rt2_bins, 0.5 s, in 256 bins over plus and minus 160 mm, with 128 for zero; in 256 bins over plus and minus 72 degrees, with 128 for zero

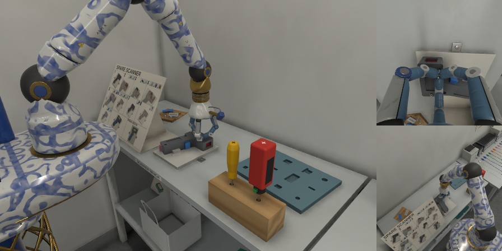R 497 -106 858, 1 1 -100, -89 46 0, 5, tips 0 -10 132, 8 5 132, -10 5 133. Base. Camera -73 -743 1303, 57 71 -42, 77 -64 -5

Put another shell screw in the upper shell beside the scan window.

0 128 128 121 128 128 128 255 128 129 128 128 127 128 129 128 128 128 128 128
